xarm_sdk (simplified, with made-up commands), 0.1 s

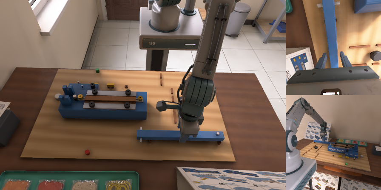R 667 25 61, 0 0 -100, -100 1 0, 44. Base. Camera 978 -125 646, -63 2 -77, 0 100 3
arm.set_servo_cartesian([666.8, 25.1, 60.7, -179.7, 0.0, -90.6])
arm.set_gripper_position(343)
base.move(0.0, 0.0, 0.0)

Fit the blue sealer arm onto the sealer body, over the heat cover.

arm.set_servo_cartesian([667.0, 22.5, 47.3, -179.7, 0.0, -90.7])
